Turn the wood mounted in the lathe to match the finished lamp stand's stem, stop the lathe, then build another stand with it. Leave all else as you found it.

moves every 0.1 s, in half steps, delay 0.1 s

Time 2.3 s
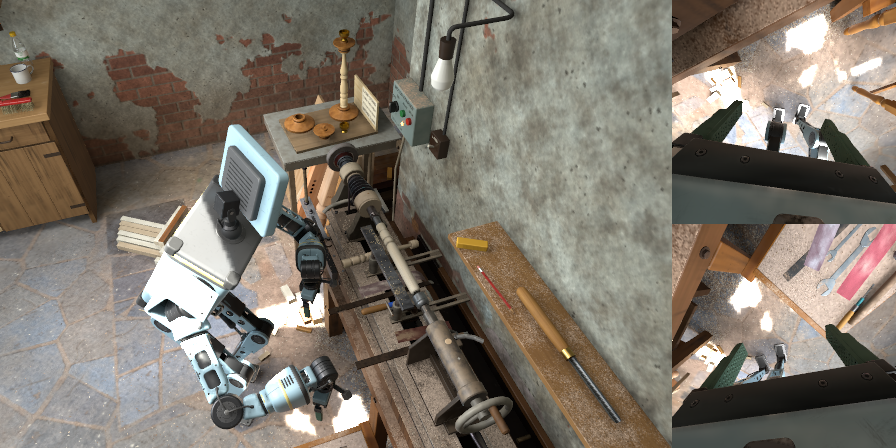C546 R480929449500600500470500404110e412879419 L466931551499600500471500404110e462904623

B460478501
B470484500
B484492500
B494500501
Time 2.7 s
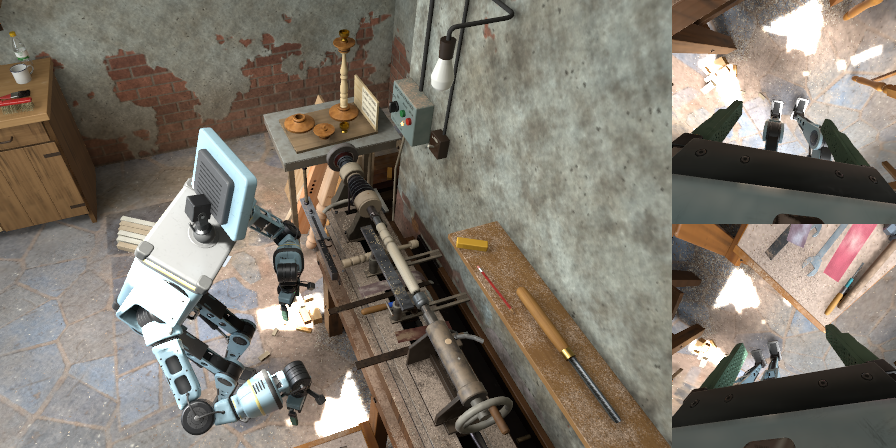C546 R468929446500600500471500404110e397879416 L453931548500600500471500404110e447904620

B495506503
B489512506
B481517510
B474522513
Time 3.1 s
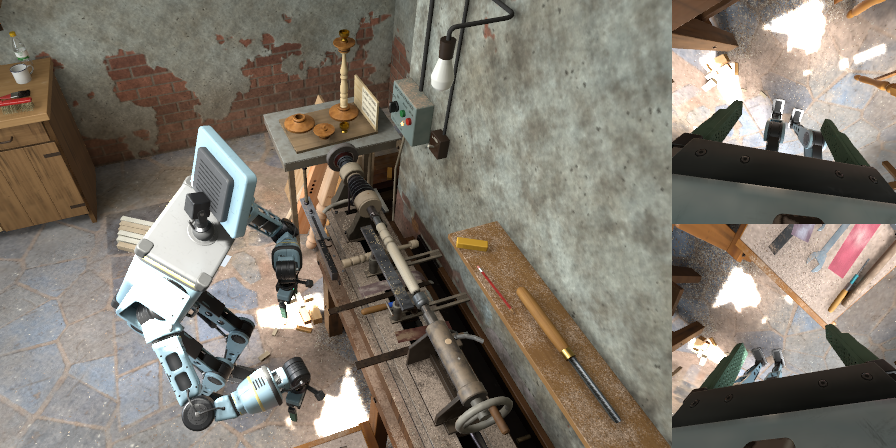C546 R467930454499600501472500404110e397879423 L451931556499600500472500404110e443904627

B468526515
B464529517
B461532519
B459534520
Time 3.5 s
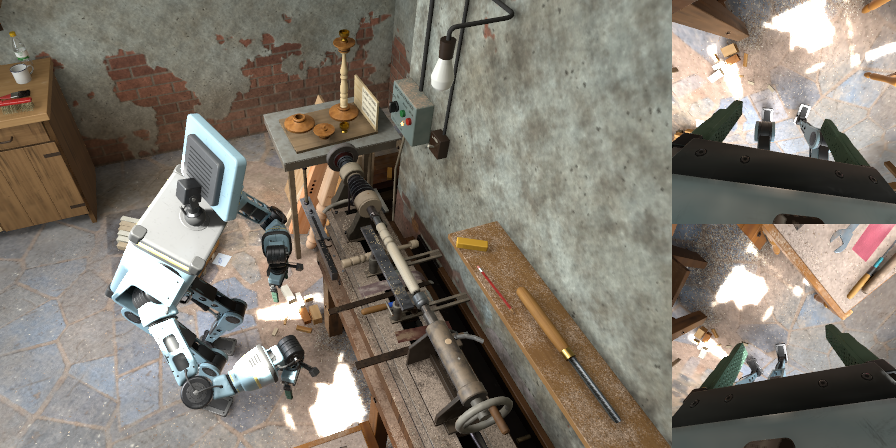C546 R461929476499600500477500403110e392879441 L439931577499600500477500403110e427904648

B458535521
B459534521
B460533520
B462532518
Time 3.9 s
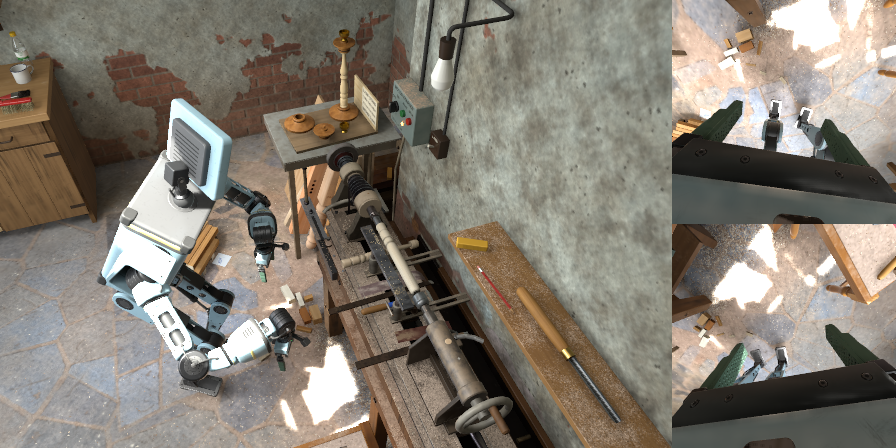C546 R452929502500600500484500401110e385879463 L424931601499600500484500401110e408904671

B465529517
B470526515
B475521513
B481516510
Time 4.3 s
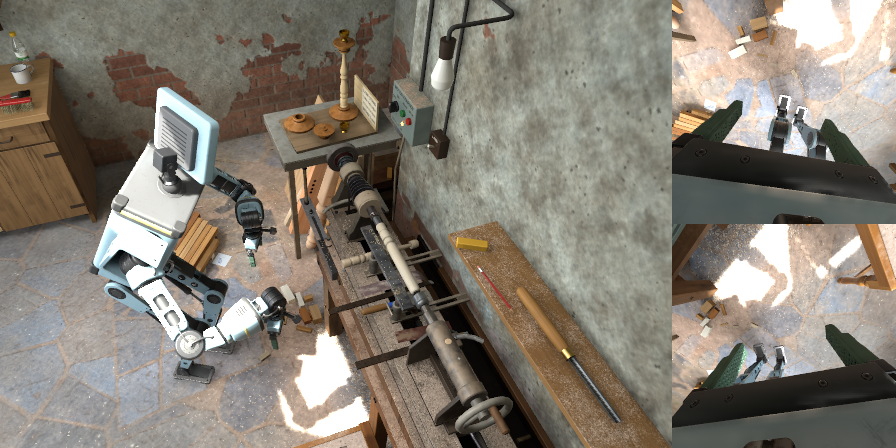C546 R444929521500600500488500401110e379879479 L411931619499600500488500401110e392904688

B487511507
B493506503
hold
hold
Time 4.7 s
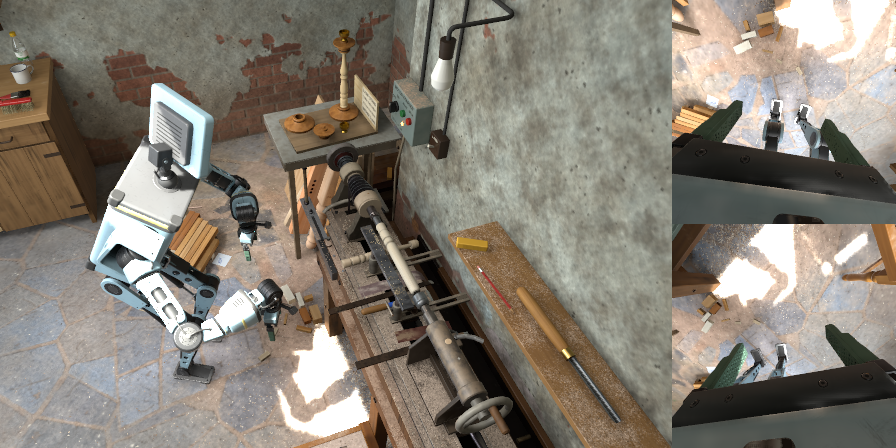C546 R441929526500600500489500401110e378879483 L408931624499600500489500401110e387904693

hold
hold
hold
hold
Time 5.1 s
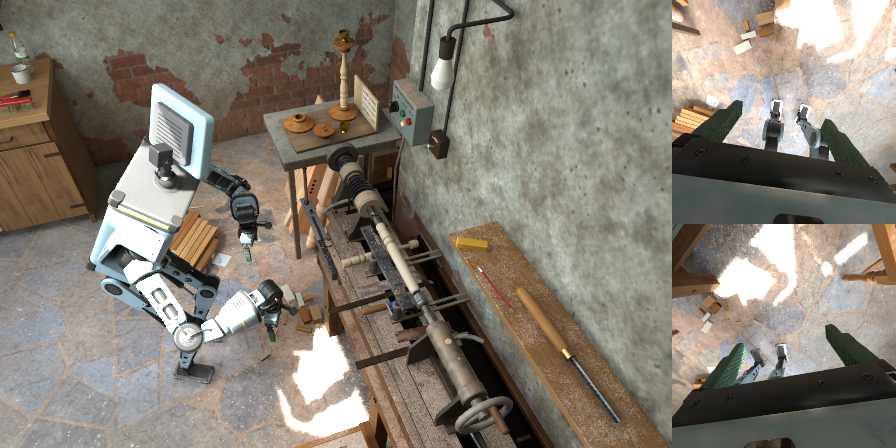C546 R442929526500600500489500401110e378879483 L408931623499600500489500401110e388904692

hold
R500498500 L500498500
R503486500e496502510 L503486500e500488500
R503466500e493498518 L503468500e500470500
R503452500500500497500e491486520 L501456499500500497500e499458499
R500450500e491480520 L500452500e496458496
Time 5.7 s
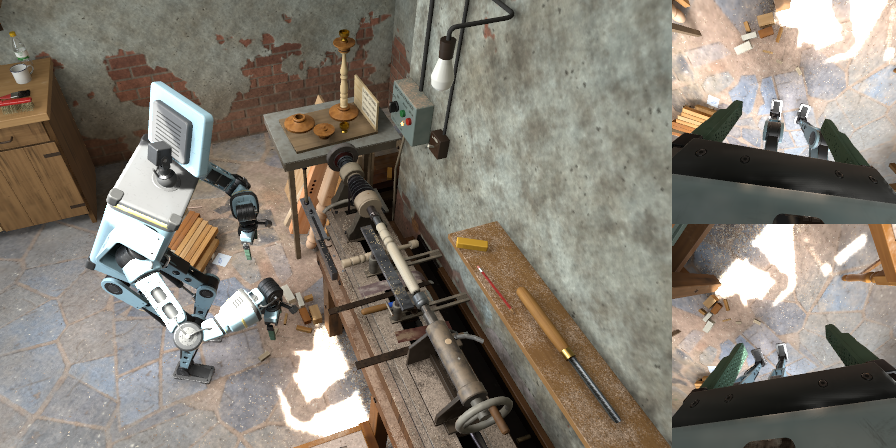C546 R442924526500600500489500401110e377878486 L408926624500600500489500401110e388898692

R500454500e493480521 L500452500500500500500e493460496
R499466501e493480524 L499462501e489460497
R497484500500500503500e490486524 L497482500500500503500e483466500
R494500500e493500518 L497498500
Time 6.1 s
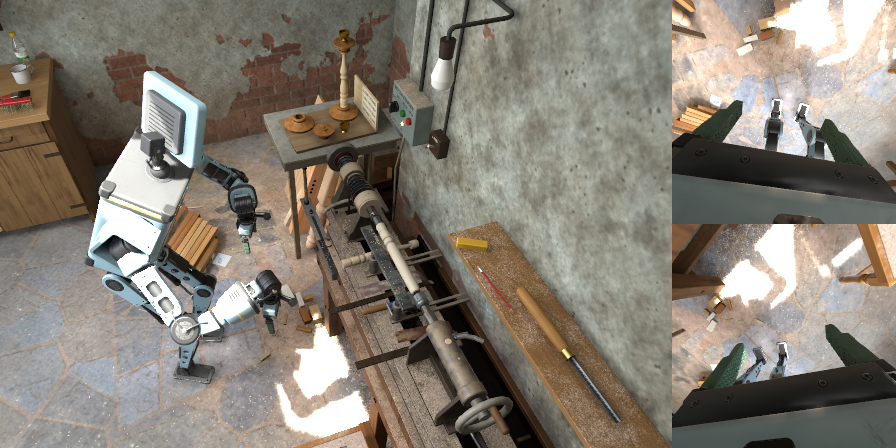C546 R442915526501600500489500401110e375874491 L408917624500600500489500401110e385890691

R497506500e497508508 L497504500
hold
hold
hold
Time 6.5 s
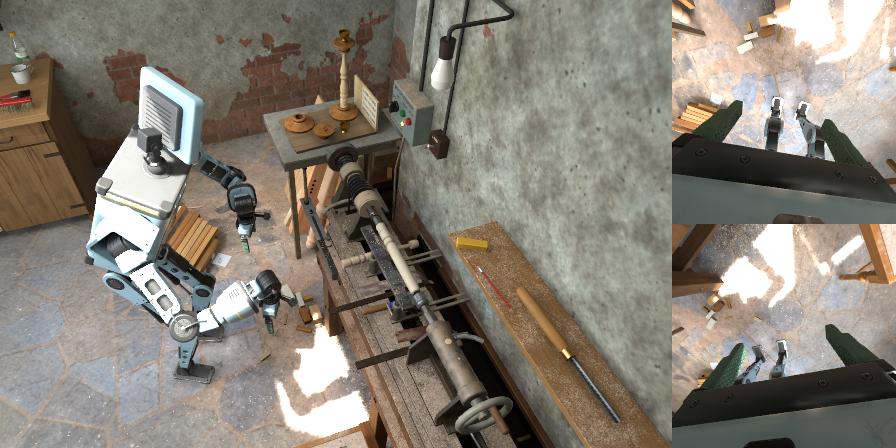C546 R442916526499600500489500401110e374875492 L408917624499600500489500401110e385890692

L510490499499500496460
L521480499497502491460e521480510
L537464500496502484460e542460520
L550450499495504477460e553444526
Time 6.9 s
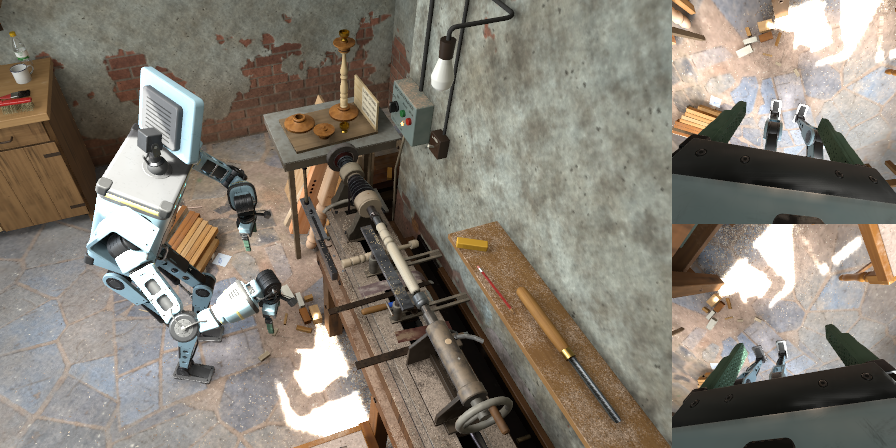C546 R442915526500600500489500401110e374875492 L411914623504600499489499401086e390885694

L559434498493506473460e560428530
L564420499492506469460e562412535
L562412501492506466460e555410536
L557408501492508466465e538428527
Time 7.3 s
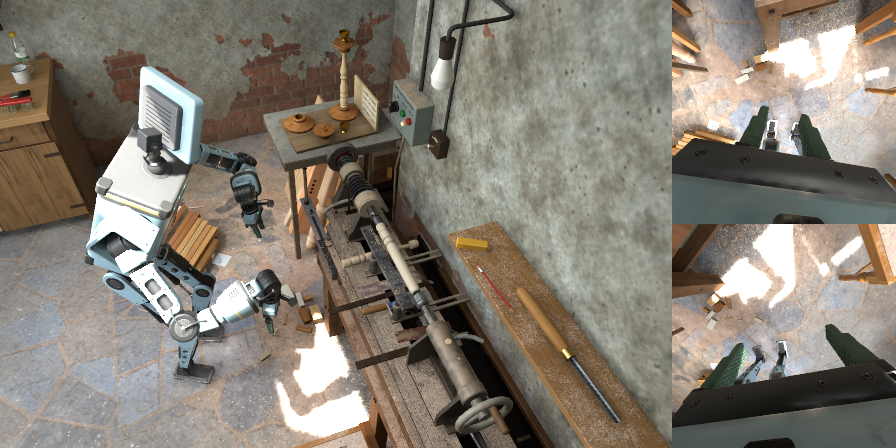C546 R442915526500600500489500401110e374875492 L424899623525596493484497401028e402868701

L549404502490508467500e524448519
L545402503490508467500e515458516
L540400503492508466500e514458514
L532396505492508466500
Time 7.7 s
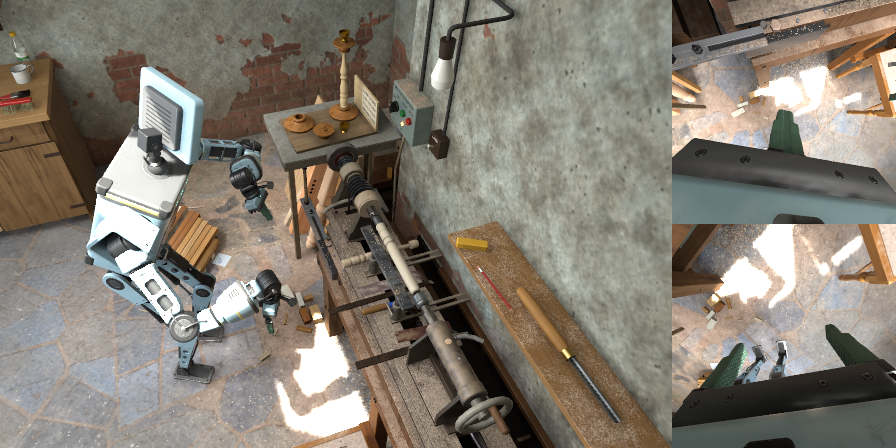C546 R442915526500600500489500401110e374875492 L435878624548586484477495403000e407857704

L527394510493506467500
L527394516492502469500
L531396529489496469500
L532402541486490472500
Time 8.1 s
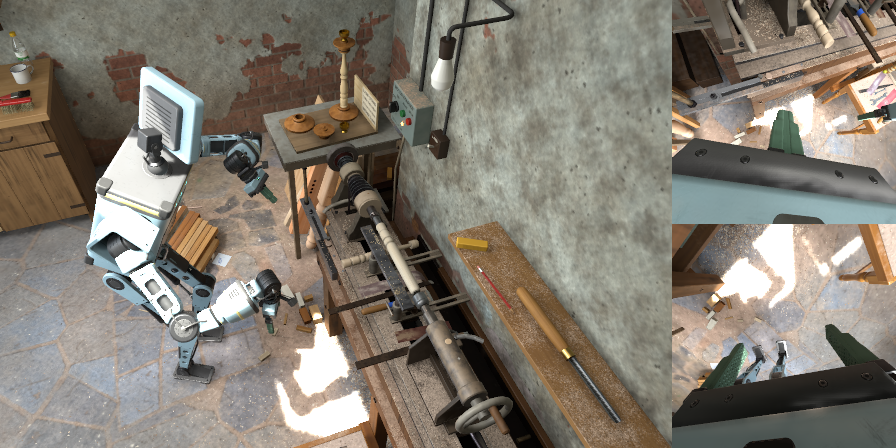C546 R442915526500600500489500401110e374875492 L441855626567571478473495404000e408849709

L535412553485484476500e480466542
L539422563483478480500e475468544
L542434571482474484500e471476542
L539442577482472487500
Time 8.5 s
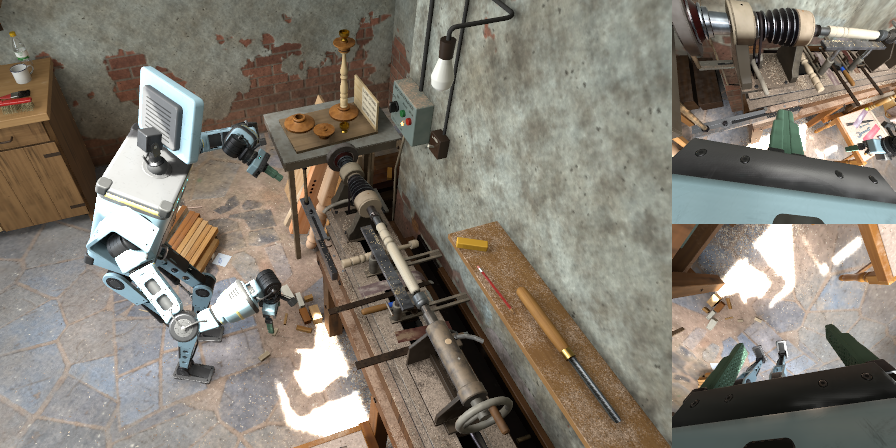C546 R442915526500600500489500401110e374875492 L449837639581556481485487402000e402842718

L534442581483472486500
L532442584483472486500
L526442587483472486500
L522442588483472486500
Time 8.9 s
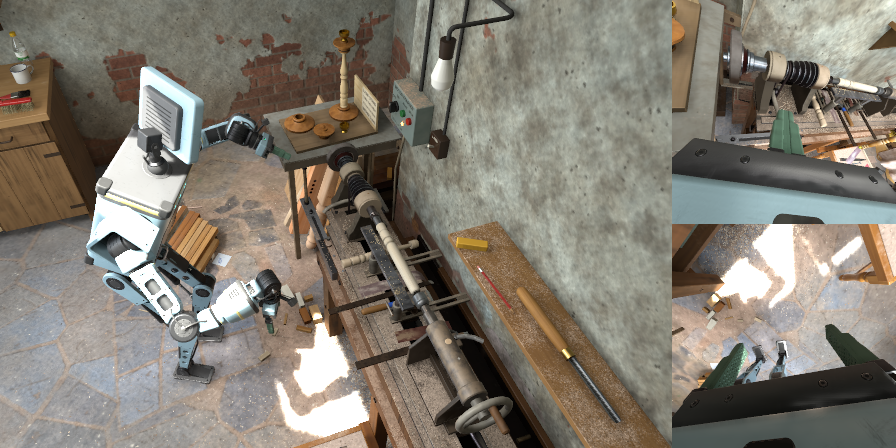C546 R442915526500600500489500401110e374875492 L457824656589545492504475403000e395839727

L520446587483472486500e463478533
L520450581483472486500
L520452575482474484500
L523458570482474484500
